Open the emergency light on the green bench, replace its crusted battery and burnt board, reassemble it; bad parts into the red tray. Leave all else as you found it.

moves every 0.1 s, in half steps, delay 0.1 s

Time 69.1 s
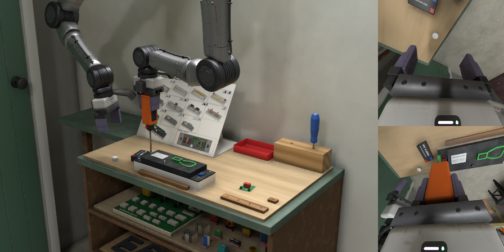C520 R463637670500600500577499437042e520591611 L427655673513599496470500404094e380562728

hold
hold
R501514499500502500500
R501510499500506500500
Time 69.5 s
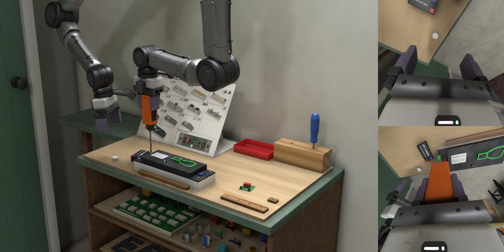C520 R463637670500600500577499437042e520591611 L427655673513599496470500404094e380562728

R501504499501508501500
R500496494501506501500
R491486487
R480478475
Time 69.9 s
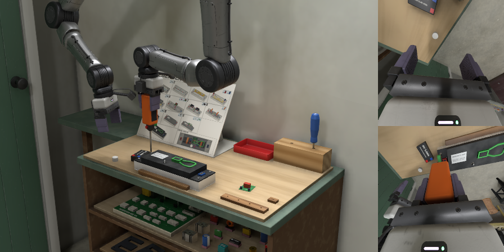C520 R463636669500600500575500433042e519591610 L427655673513599496470500404094e379562728

R463484458500496500500e486500483
R455494446500492500500e484500477
R460502452e485502478
R474504469500496500500
